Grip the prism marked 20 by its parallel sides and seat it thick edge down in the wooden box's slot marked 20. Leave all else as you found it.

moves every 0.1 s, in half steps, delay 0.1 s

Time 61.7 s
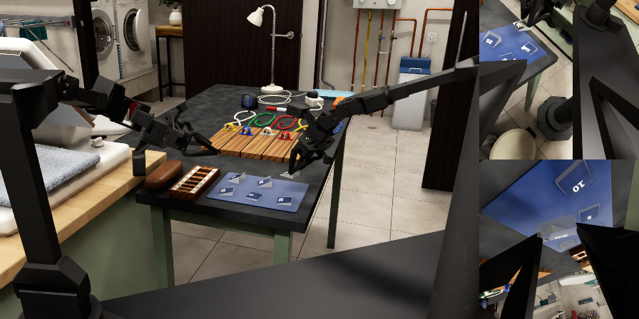C523 R536613507449585514447481417036 L489585470585550518519504402066

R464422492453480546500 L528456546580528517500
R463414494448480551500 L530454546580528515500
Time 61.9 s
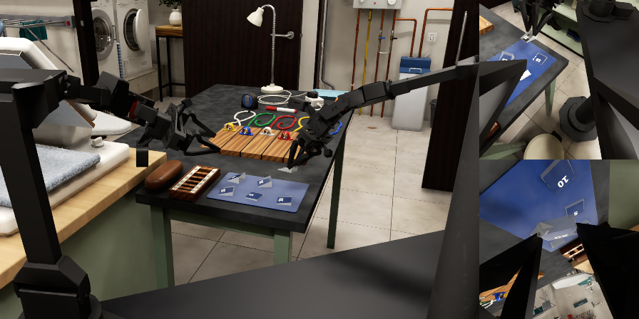C523 R534610506440580500455467417036 L490583473584550522510526404066

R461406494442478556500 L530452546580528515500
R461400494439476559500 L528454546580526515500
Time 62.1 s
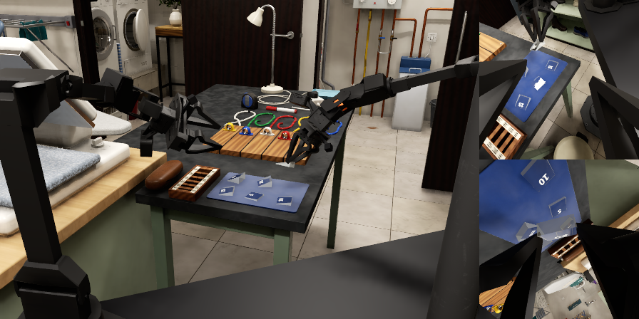C523 R531605504432571485465450420036 L492581476583549526500547412066

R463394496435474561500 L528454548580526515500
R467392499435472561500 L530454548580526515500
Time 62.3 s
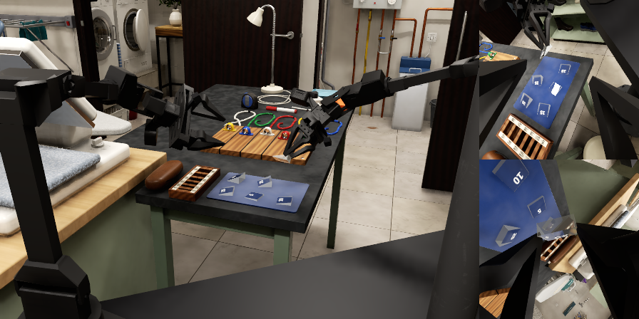C523 R528599503424557469479433429036 L494578480583547530491564424066

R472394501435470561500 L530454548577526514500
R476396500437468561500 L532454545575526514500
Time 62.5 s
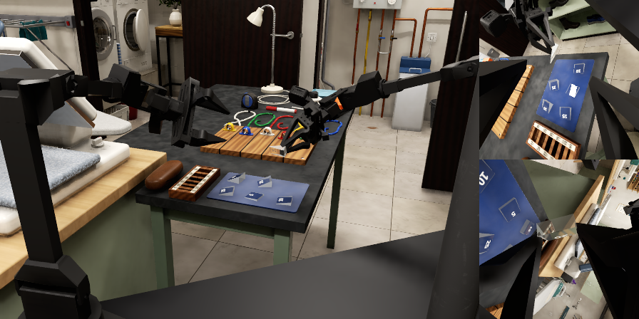C523 R526593503420538453496419442036 L496577483583545533481578441066

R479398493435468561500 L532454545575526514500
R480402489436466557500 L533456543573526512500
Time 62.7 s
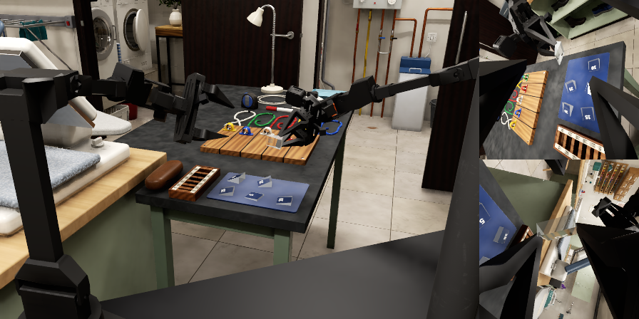C523 R524587502420516442513410458036 L497575487584542536473587459066

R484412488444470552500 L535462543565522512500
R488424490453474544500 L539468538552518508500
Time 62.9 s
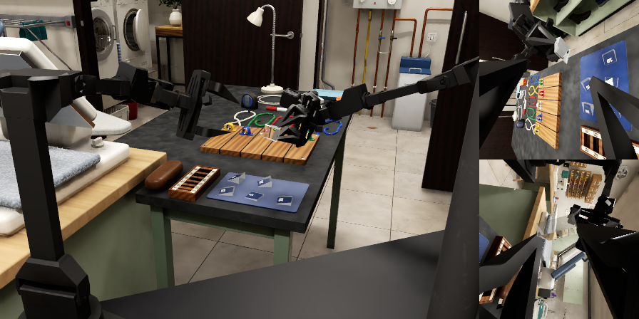C523 R522581502425494434529407476036 L500573490584539537467592479066

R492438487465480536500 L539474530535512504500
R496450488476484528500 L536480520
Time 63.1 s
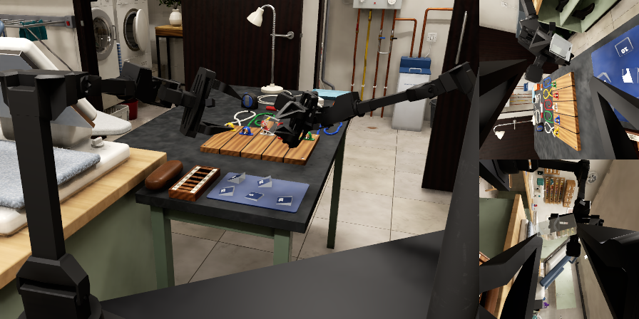C523 R522577501431477432539409491036 L502573493585536538463593493066

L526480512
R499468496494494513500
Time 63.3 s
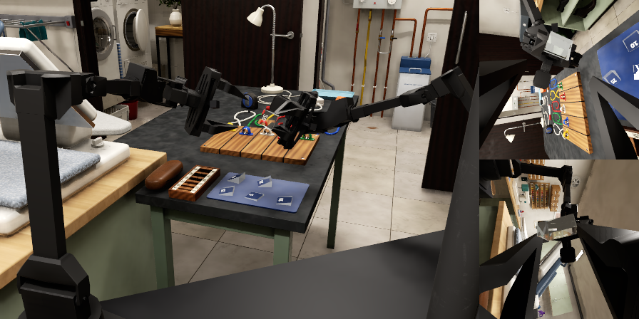C523 R521575501435468431545411498036 L504573495585536538462593497066

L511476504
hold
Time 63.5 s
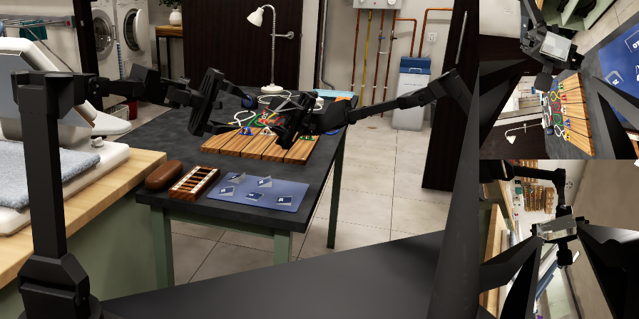C523 R521575501436466431547412500036 L505573495585536538462593497066

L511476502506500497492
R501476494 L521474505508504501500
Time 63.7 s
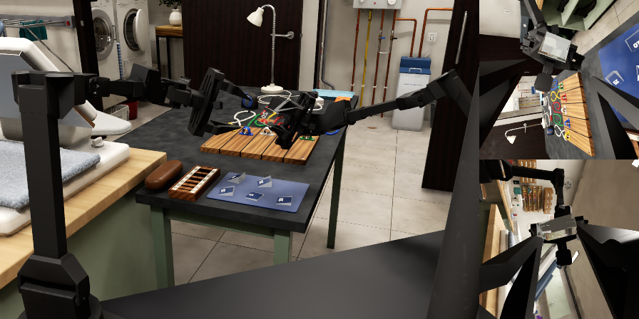C523 R521575501437466431547412501036 L505573495585536538462593497066

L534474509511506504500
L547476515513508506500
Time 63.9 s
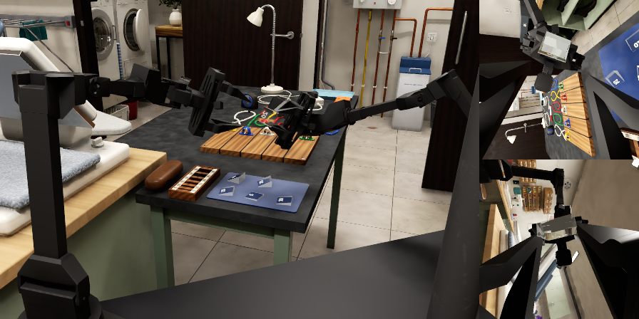C523 R521575501437466431547412501036 L506573496585536538462592498058

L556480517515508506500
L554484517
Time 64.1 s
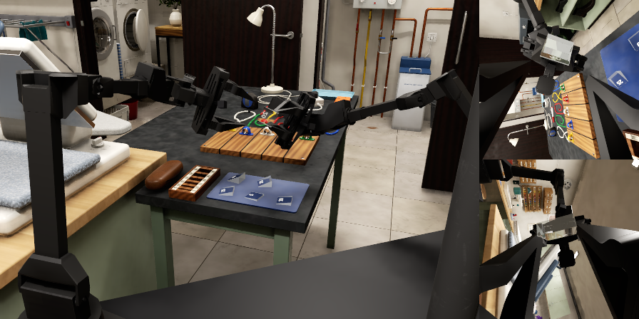C523 R521575501437466431547412501036 L509573497585537537459591501058

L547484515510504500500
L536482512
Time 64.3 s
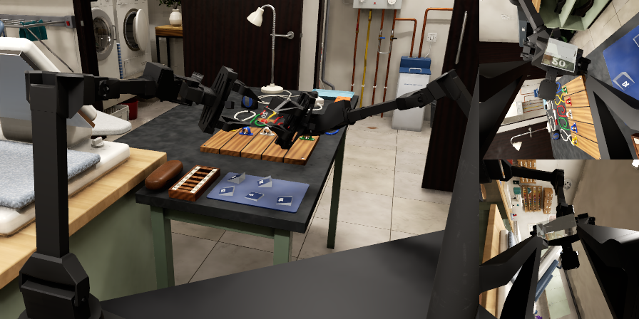C523 R521575501437466431547412501036 L513574498585538536458591504058

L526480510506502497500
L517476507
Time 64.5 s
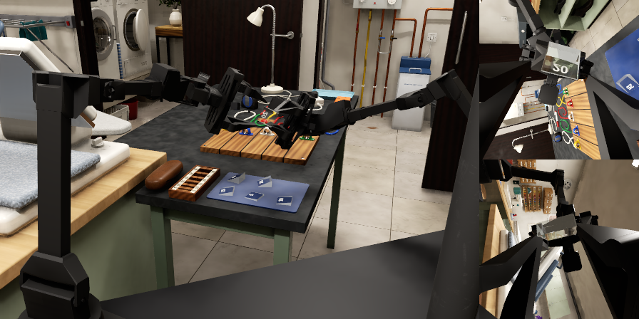C523 R521575501437466431547412501036 L516574499585538536458591505058

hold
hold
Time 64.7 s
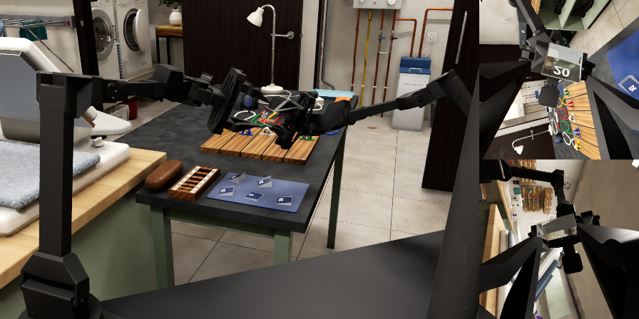C523 R521575501437466431547412501036 L516575500585538536458591505058

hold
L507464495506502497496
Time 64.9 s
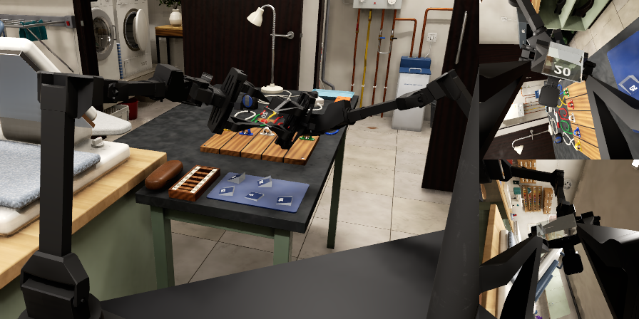C523 R521575501437466431547412501036 L516575500585538536458591505058

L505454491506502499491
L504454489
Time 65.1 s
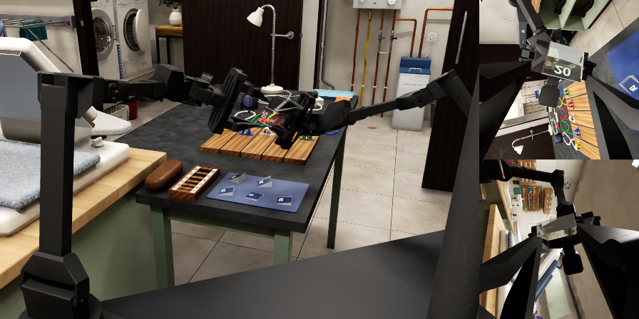C523 R521575501437466431547412501036 L516574500585538536458591504050

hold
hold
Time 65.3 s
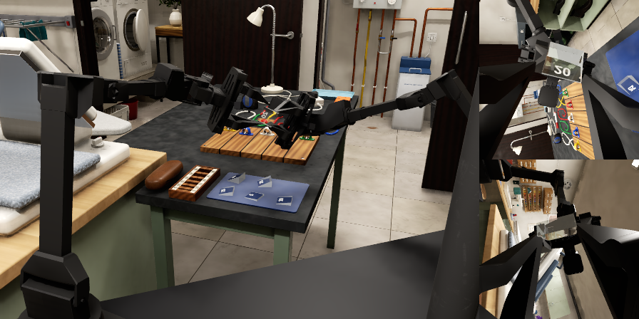C523 R521575501437466431547412501036 L516575500585539535457590504049

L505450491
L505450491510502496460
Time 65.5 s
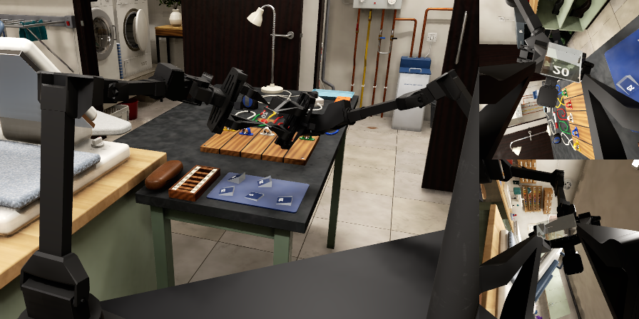C523 R521575501437466431547412501036 L516575500585539535457590503049

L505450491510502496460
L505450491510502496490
